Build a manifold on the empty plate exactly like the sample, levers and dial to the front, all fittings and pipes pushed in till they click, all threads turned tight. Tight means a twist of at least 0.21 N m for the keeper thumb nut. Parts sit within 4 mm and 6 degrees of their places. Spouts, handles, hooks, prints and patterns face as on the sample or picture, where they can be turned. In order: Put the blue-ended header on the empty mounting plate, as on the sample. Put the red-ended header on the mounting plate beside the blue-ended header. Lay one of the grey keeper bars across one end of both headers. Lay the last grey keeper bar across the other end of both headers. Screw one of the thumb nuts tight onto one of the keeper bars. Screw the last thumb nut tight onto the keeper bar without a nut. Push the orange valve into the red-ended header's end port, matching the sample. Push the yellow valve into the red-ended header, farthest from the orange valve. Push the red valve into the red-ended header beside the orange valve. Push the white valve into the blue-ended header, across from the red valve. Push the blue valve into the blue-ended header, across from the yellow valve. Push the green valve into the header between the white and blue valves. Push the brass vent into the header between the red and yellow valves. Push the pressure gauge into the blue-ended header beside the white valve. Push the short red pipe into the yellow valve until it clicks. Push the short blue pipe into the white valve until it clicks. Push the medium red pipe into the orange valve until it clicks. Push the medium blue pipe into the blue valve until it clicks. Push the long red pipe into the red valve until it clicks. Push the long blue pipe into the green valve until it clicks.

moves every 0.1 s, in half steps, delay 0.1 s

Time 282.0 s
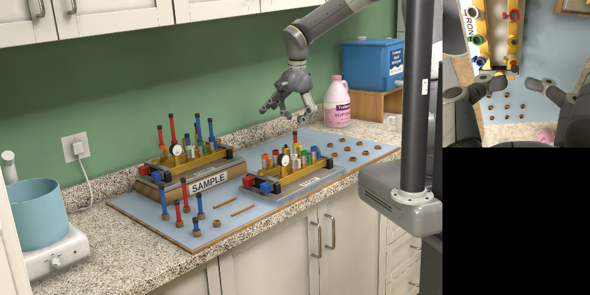C518 R554605631493600507435490575027t500474658i530623659m500524660r470625657e625498563

Rt500465521m500536520
Rt500446518m500554517
Rt500447507m500547507
Rm500531499
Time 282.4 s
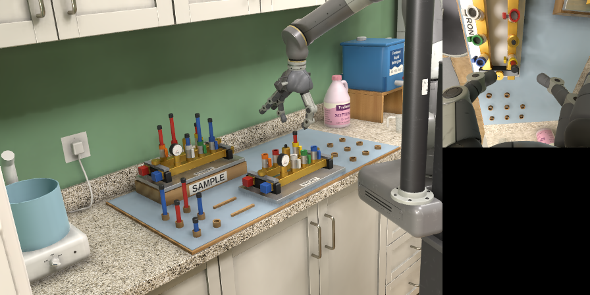C518 R554605631493600507435490575091t500444678i530623659m500558680r470625657e625498563

Rt500482496m500515497
hold
Rm500503499
Rt500503500m500495500
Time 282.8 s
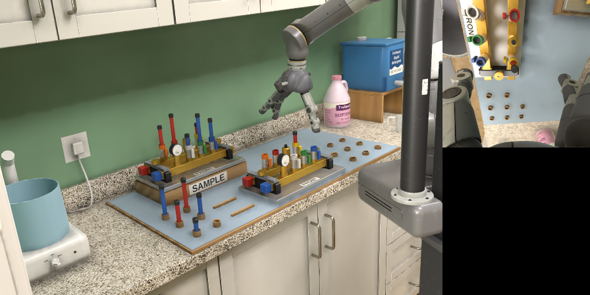C518 R554605631493600507435490575152t500409676i530623659m500589678r470625657e625498563

R500502500t500504500m500495500
Rt500504500m500495500
R500502500t500503499m500496499
R500502500t500503500m500496500
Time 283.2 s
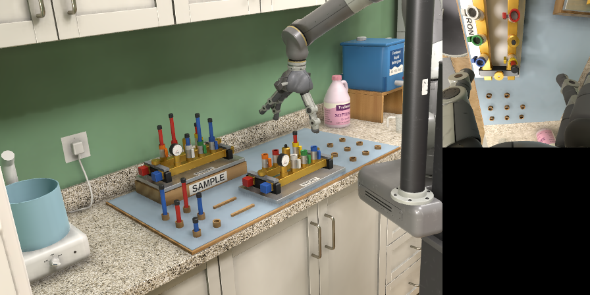C518 R554606631493600507435490575149t500412677i530623659m500585678r470625657e625499563

Rt500503500m500495500
R500502500t500503500m500495500
Rt500503499m500495500
R500502500t500503499m500495500
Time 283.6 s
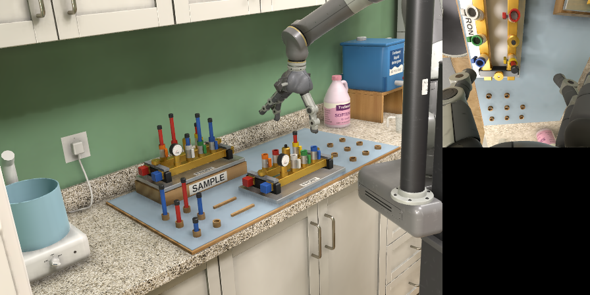C518 R554606631493600507435490575140t500416677i530623659m500579678r470625657e625499563

R500502500t500503500m500495500
R500502500t500504500m500495500
R500502500t500504500m500495500
R500502500t500504500m500495500
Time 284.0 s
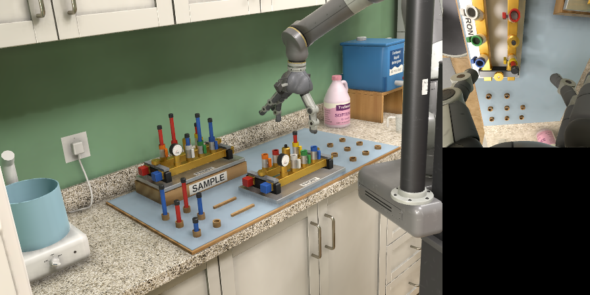C518 R554606631493600507435490575129t500420676i530623659m500572678r470625657e625499564

R500502500t500504500m500495500
Rt500504500m500495500
R500502500t500504500m500495500
Rt500504500m500495500
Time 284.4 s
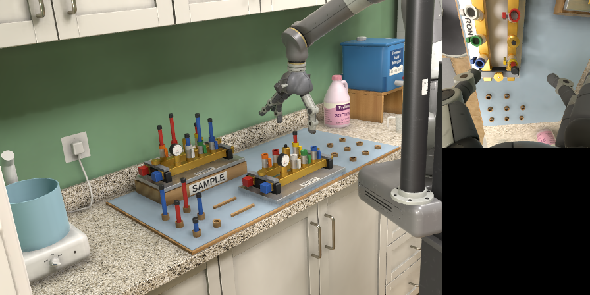C518 R554607631493600507435490575119t500424676i530623659m500567678r470625657e624499564

R500502500t500504500m500495500
Rt500504500m500495500
R500502500t500504500m500495500
Rt500505500m500495500
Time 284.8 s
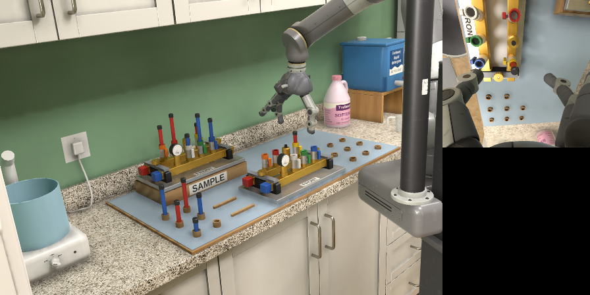C518 R554607631493600507435490575108t500429676i530623659m500560678r470625657e624499564

R500502500t500505500m500495500
Rt500505500m500495500
R500502500t500505500m500495500
Rt500505500m500495500
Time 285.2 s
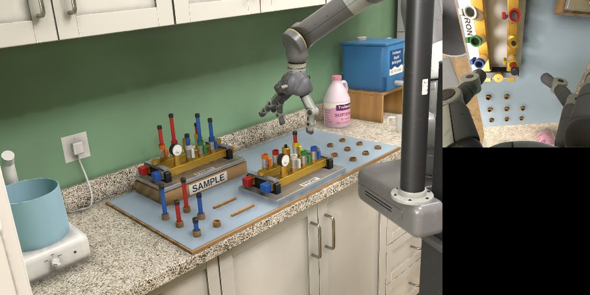C518 R554608631493600507435490575097t500434676i530623659m500555678r470625657e624499564

R500502500t500505500m500495500
Rt500505500m500495500
R500502500t500505500m500495500
Rt500505500m500495500
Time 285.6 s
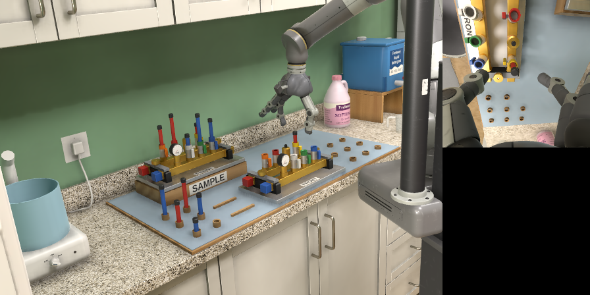C518 R554608631493600507435490575086t500439676i530623659m500549678r470625657e624499565

R500502500t500504500m500495500
Rt500504500m500495500
R500502500t500504500m500495500
Rt500505500m500495500
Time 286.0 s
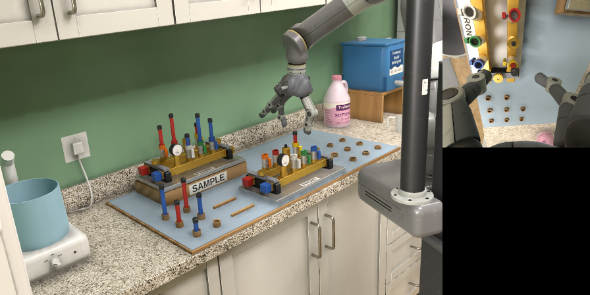C518 R554609631493600507435490575076t500444676i530623659m500543678r470625657e624499565

Rm500495500
Rt500505500m500495500
Rt500505500m500495500
Rt500505500m500495500
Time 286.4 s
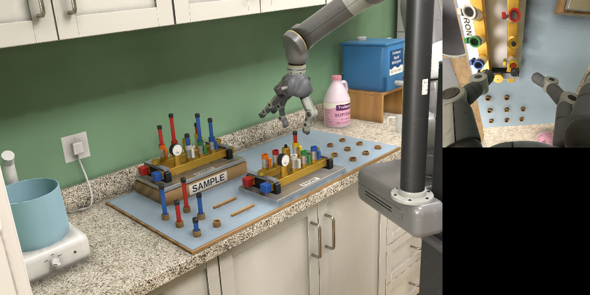C518 R554609631493600507435490575067t500448676i530623659m500538678r470625657e624499565

Rt500505500m500495500
Rt500505500m500495500
Rt500505500m500495500
Rt500505500m500495500
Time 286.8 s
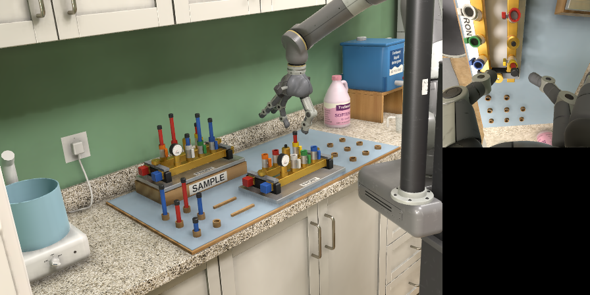C518 R554609631493600507435490575054t500454676i530623659m500532678r470625657e624499565

Rt500505500m500495500
Rt500506500m500495500
Rt500506500m500495500
Rt500506500m500495500
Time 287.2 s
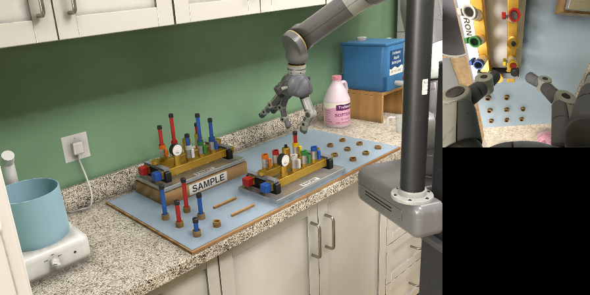C518 R554609631493600507435490575043t500460676i530623659m500526678r470625657e624499565

Rt500506499m500495500
Rt500506499m500495500
Rt500506500m500495500
Rt500505500m500495500
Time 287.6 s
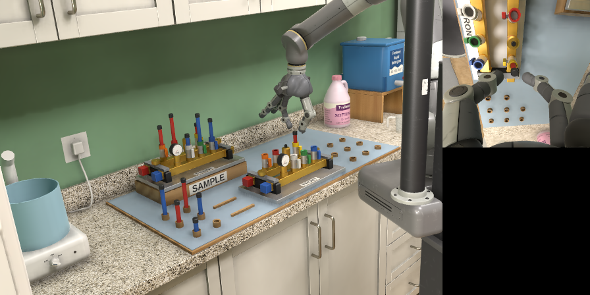C518 R554609631493600507435490575032t500465676i530623659m500521678r470625657e624499565

Rt500505500m500495500
Rt500505500m500495500
Rt500505500m500495500
Rt500505500m500495500
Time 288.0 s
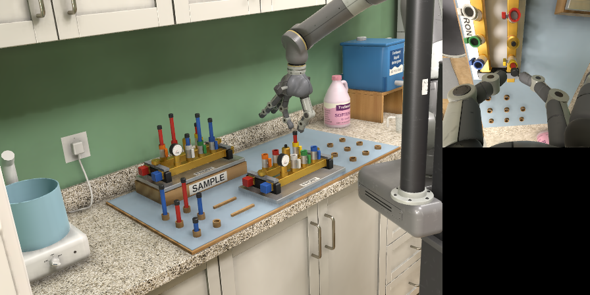C518 R554609631493600507435490575019t500472676i530623659m500514678r470625657e624499565

Rt500505500m500495500
Rt500505500m500495500
Rt500505500
Rt500505500
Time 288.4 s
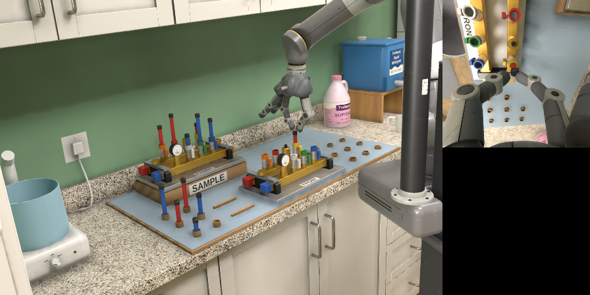C518 R554609631493600507435490575008t500478676i530623659m500508678r470625657e624499565

Rt500505500
Rt500505500
Rt500505500
R501502502t500505500
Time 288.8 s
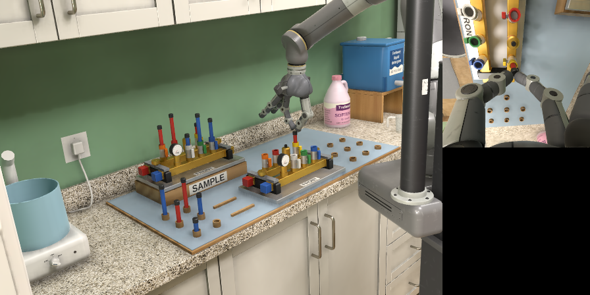C518 R554609631493600507435490575001t500482676i530623659m500507678r470625657e624499565

R502506499t500505500
R502510499t500505500
R500514500t500501499m500498499
R500518500t500504498i500499500m500491497r500496504
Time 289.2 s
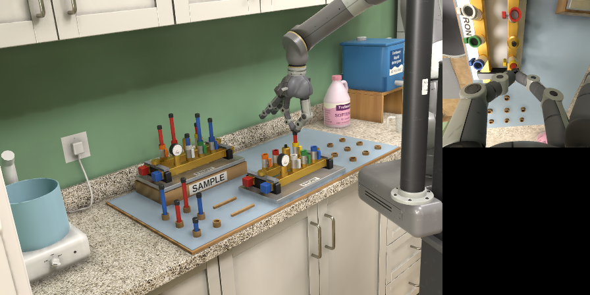C518 R554610631493600507435490575000t500487676i530623659m500508679r470625657e624499565

R501524497t500505497i500499501m500489495r500494505
R503530496t500506497i500499501m500488495r500494505
R505534497t500507497i500500499m500487495
R504536498i500499500m500486495r500496503
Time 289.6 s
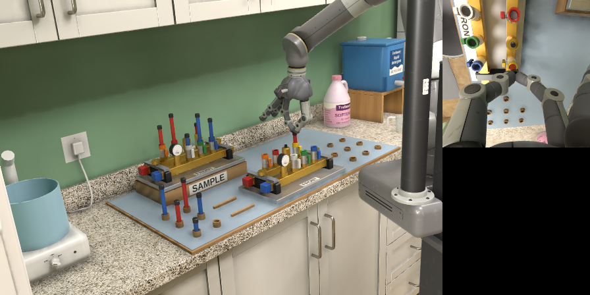C518 R554611631493599508435489575000t500488675i530620661m500508677r470619662e624499566

Rt500508498i500499501m500485495r500496503
Rt500509497i500495504m500483494r500496503
hold
Rt500510497i500497502m500481493r500497502
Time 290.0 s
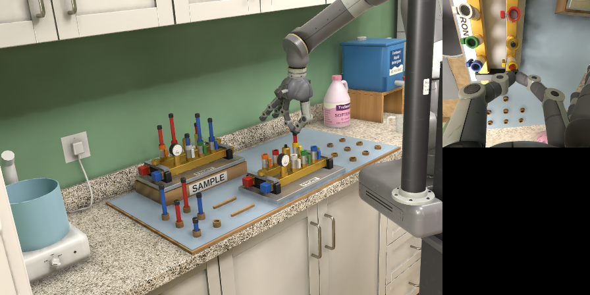C518 R554611632493599509435489575000t500488675i530619662m500508677r470615665e624499566

R504532498m500482493r500498501
R504520498t500503499i500504497m500492497r500503498
R503502496t500492500i500507494m500507500r500509493
R498470492t500486501i500509493m500516501r500511491
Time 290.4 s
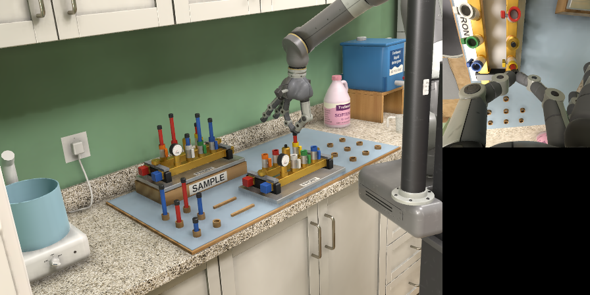C518 R554611631493599508435489575000t500488675i530616664m500508677r470613666e624500566

R486446478t500485501m500517501
R464456451t500491501m500511501
R444486430499500498500
R435506421
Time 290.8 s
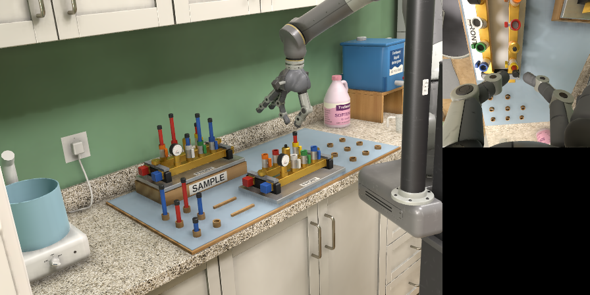C518 R551603626493599507435490575025t500475676i530625657m500523678r470624657e623498560

R434512419
R436514418e483504506
R436514418497500499500e481506512
R437514420
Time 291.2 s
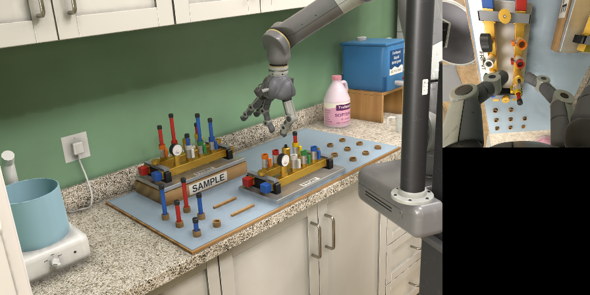C518 R536605608494600507435491575027t500474676i530625657m500524678r470624657e619498559

R436514418
R436514418
R437514420
R437514420498500501500
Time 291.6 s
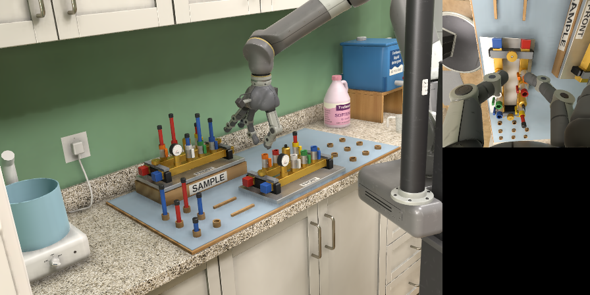C518 R522608590495600506435492575027t500474676i530625657m500524678r470624657e612499561

R436514418
R437514420
R437514420
R437514420497500499500
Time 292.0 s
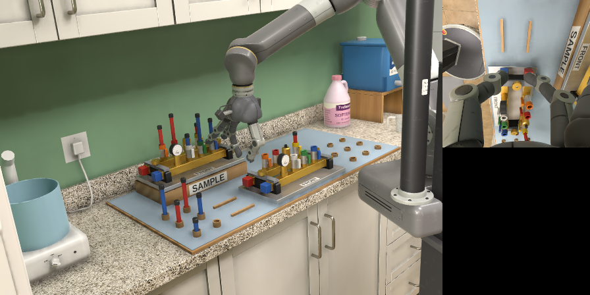C518 R510611575495600506435493575027t500474676i530625657m500524678r470624657e602503563

R436514418
R436514418e436532501
R437514420
R437514420
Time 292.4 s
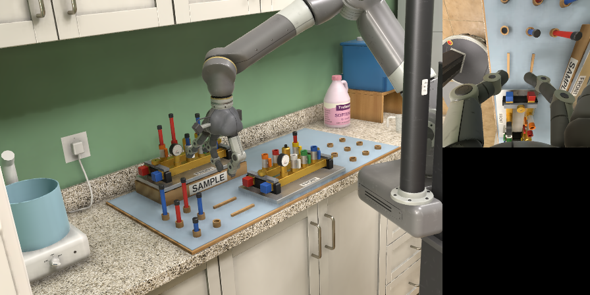C518 R494615555497600505435494576027t500474676i530625657m500524678r470624657e587509564

R437516420
R440520421498500501500
R447532431
R460550448
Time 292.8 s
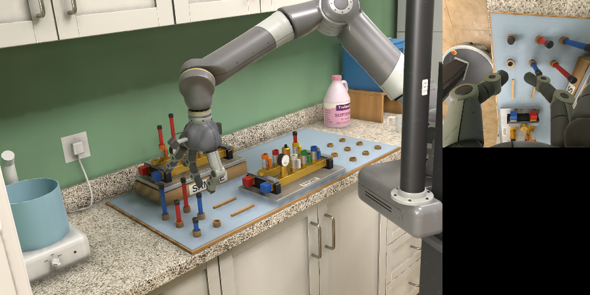C518 R481618539497600505435494576027t500474676i530625657m500524678r470624657e572518560

R475558468
R488548486
R496530497
R501512502
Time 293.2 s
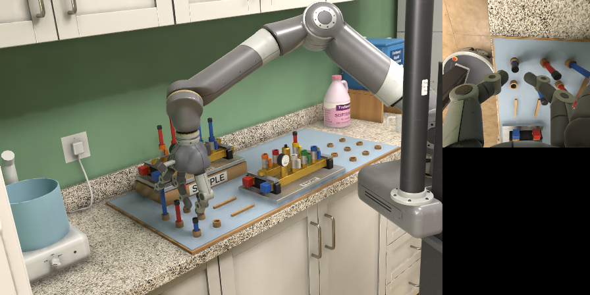C518 R473629529497600504435495576027t500474676i530625657m500524678r470624657e563525557

hold
R502500499
hold
R500504500
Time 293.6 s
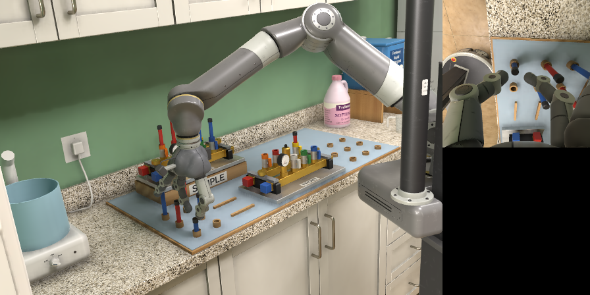C518 R473631529496600504435495576027t500474676i530625657m500524678r470624657e562525557

R502514499
R502524499e491512509
R502528499
R501524502
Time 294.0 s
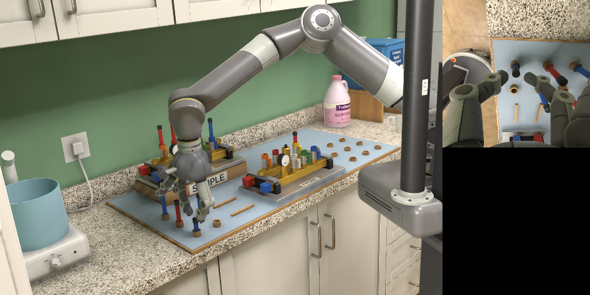C518 R473634529496600504435494576027t500474676i530625657m500524678r470624657e561527558

R500512500
hold
hold
R501500502500498500500t500502500m500498500
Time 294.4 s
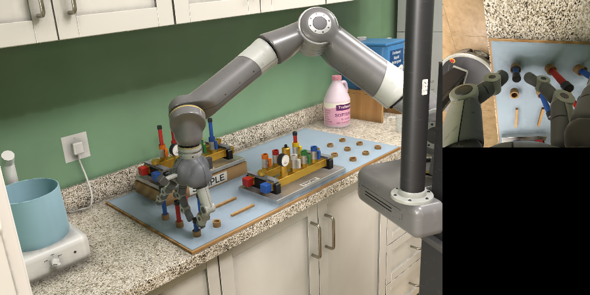C518 R473637529496600504435495576027t500474676i530625657m500524678r470624657e560528558

Rt500505500m500495500
Rm500495500
Rt500505500m500495500
Rt500505500m500495500
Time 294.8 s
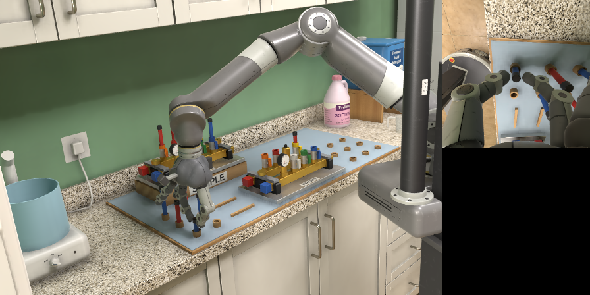C518 R473637529496600504434495575020t500477676i530625657m500520678r470624657e560528558

Rt500505500m500495500
Rt500504499m500494498r500499501
R500498500t500510496i500496503m500484493r500496504
R500486500t500516492i500492507m500474487r500493506
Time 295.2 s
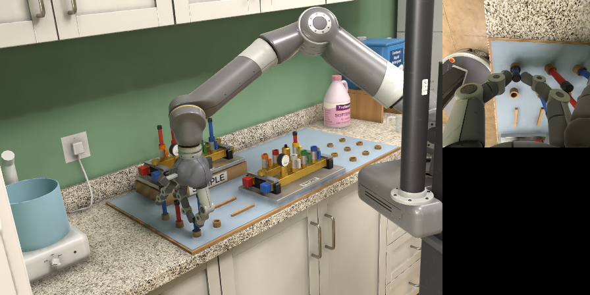C518 R473637529496600504434495575013t500481676i530625657m500517679r470624657e560528558

R502470499r500492506
R506442504t500517492i500492506m500473487r500492506
R513420513t500517493i500492506m500472487r500492506
R534422532i500492506r500492505
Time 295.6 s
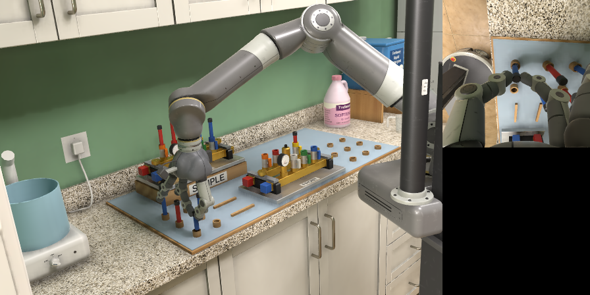C518 R474631529496600504434494575010t500483675i530617664m500516677r470616664e563525558

R556438552i500492505r500492505
R572458567r500492505
R577472573i500497502r500492505e579454523
R578480575502500499500i500495503r500492505e581458517
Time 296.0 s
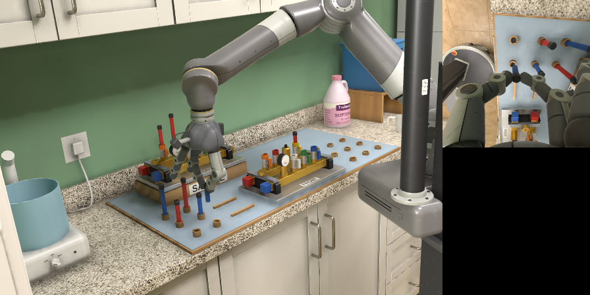C518 R485617539495600504434494575010t500483675i530606671m500515677r470606670e577514560

R579482576r500492504
R580480574i500497501
R580480574i500498501r500496502
R578480575502502499500i500498501
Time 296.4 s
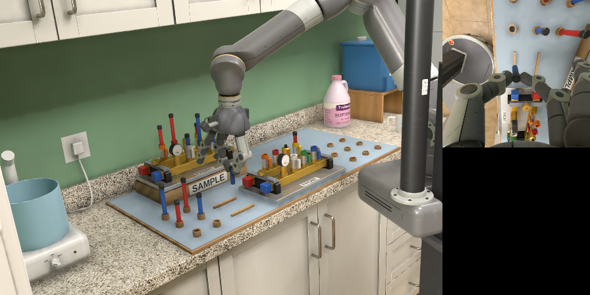C518 R502612556495600505434493575010t500483675i530602674m500515677r470597675e596504562

R579482576i500496502r500498501
R578480575
R578480575
R578480575502500499500
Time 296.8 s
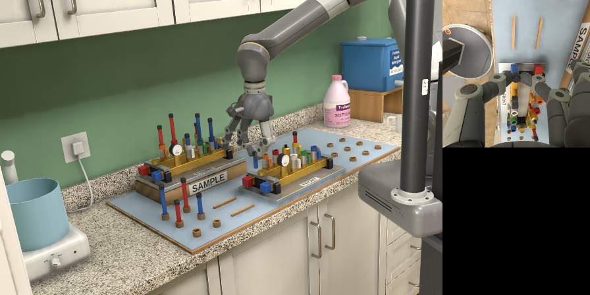C518 R519608572495600505435492576009t500483675i530599675m500515677r470595676e612498554

R580482574i500498501
R580480574
R577484573
R569502566500500500500
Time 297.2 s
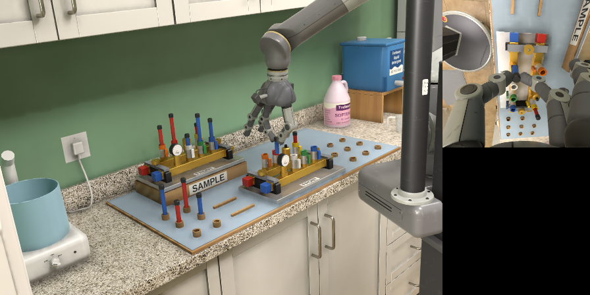C518 R537604588494600506435492575009t500483675i530597676m500515677r470594677e620494542

R556522552
R531532531502500499500
R510530511
R500518500
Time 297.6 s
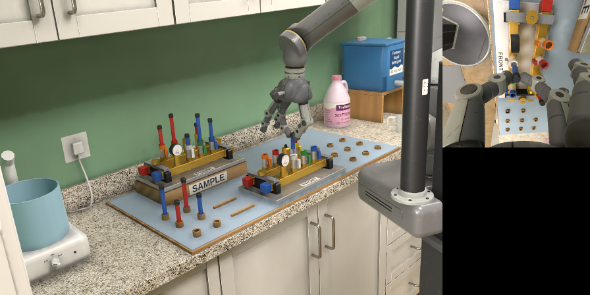C518 R549607600494600506435491575009t500483675i530597676m500515677r470594677e622494540

hold
R500500500
hold
hold
R500506500499500498500
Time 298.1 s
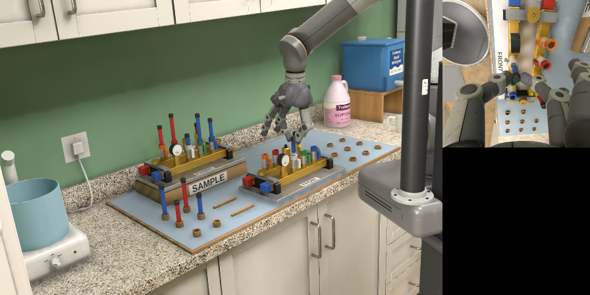C518 R549609600494600507435491575009t500483675i530597676m500515677r470594677e622494542

R500514500497500499500
R500518500
R500518500
R502516499
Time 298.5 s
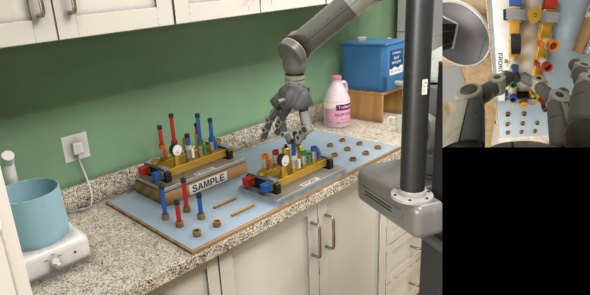C518 R549612600495600505435492575009t500483675i530597676m500515677r470594677e621494544

R501516502
R500510500
hold
hold
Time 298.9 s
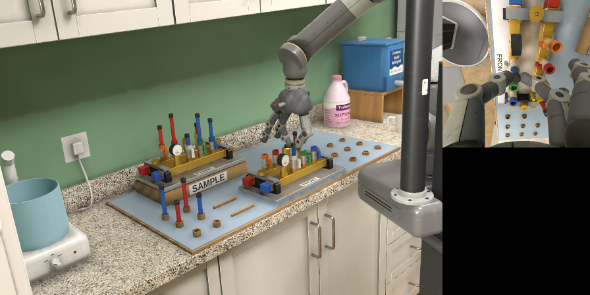C518 R549615600495600505435492575009t500483675i530597676m500515677r470594677e621495547

hold
Rt500513495m500479491
R503502501500498500500t500504498m500492497
Rt500499500m500501500
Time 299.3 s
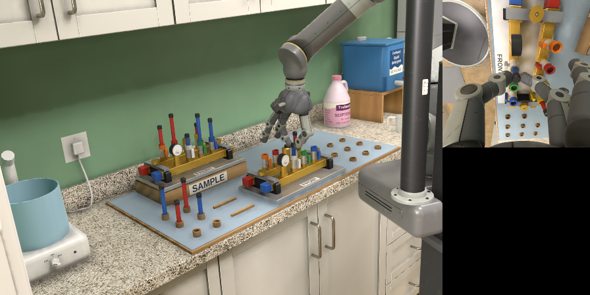C518 R549615600495600505435492575010t500483675i530597676m500516677r470594677e621495546

R500500500t500498500m500502500
R500490500500502500500t500497500m500502500
R500478500
R500472500m500501500
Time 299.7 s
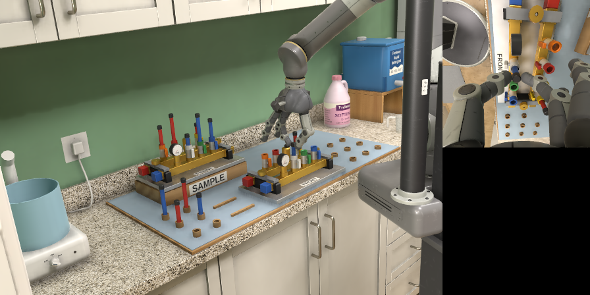C518 R549613600494600506435492575015t500480675i530597676m500519678r470594677e621495546

R500474500503500501500i500505497r500506497
R498484501t500499500i500516491m500502500r500517491
Rt500498501i500520487r500523486
Ri500519487r500520486
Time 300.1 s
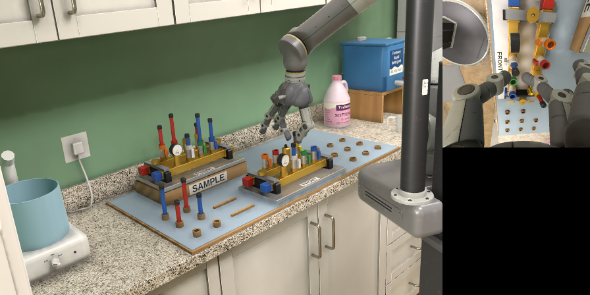C518 R549609600494600507435491575017t500479675i530602673m500519678r470601674e622494541

Ri500513490r500513490
Ri500508493r500508493
Rt500505500i500505496m500496500r500506496
hold
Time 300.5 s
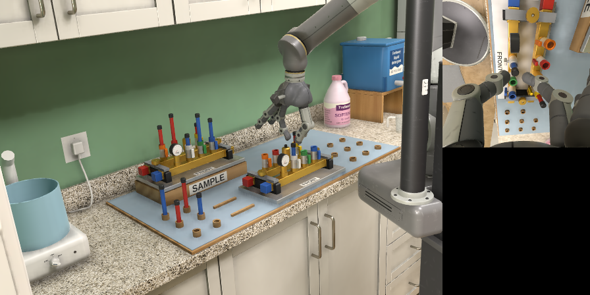C518 R549609600494600507435491575020t500477676i530622659m500521678r470622659e622494541

Rt500505500m500496500
Rt500505500m500495500
Rt500505500
Rt500505500m500495500
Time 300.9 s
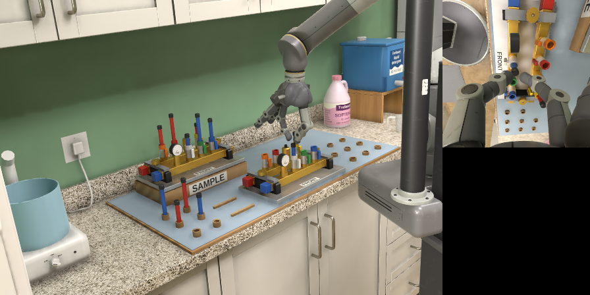C518 R549609600494600507435491575010t500483676i530625657m500516678r470625657e622494541

R500502500t500505500m500495500
R502506499t500505500m500495500
R502512499t500504500m500495500
R502516499t500503499m500495498r500499501
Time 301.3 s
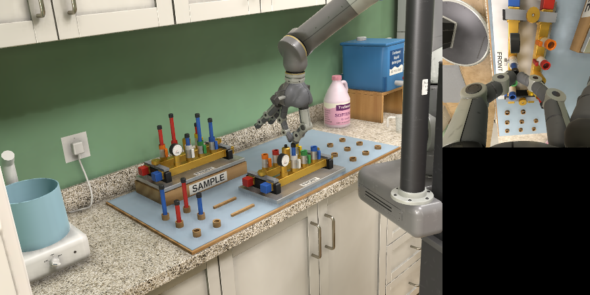C518 R549610600494600507435491575000t500489676i530625657m500510678r470625657e622494542

R502518499t500508497i500494505m500488495r500493506
R502524499t500516492i500492507m500475487
R502530499500500500500t500526486m500460475r500492506
R502532499t500530482i500492506m500454468r500492506
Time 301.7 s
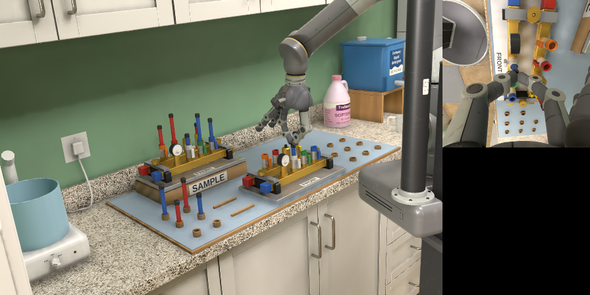C518 R549611600494600507435490575000t500491675i530621661m500510678r470620661e622494543

R502534499i500492506r500492506
Ri500493505r500492505
Ri500492505r500492505
Rr500492505
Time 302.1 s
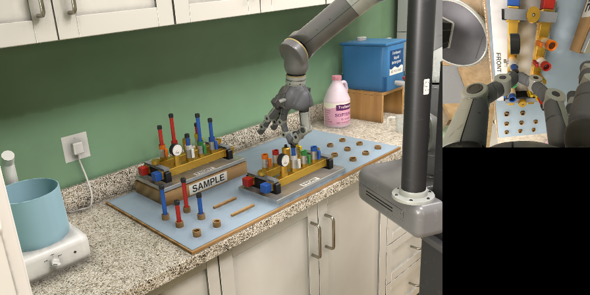C518 R549611600493599508435489575000t500492674i530611668m500510677r470609669e622494543

Ri500494503r500492505
R503530501t500525486i500498501m500457472r500495502
R502518499t500510494i500507495m500476486r500507496
R501496497t500490501i500516489m500502498r500516490
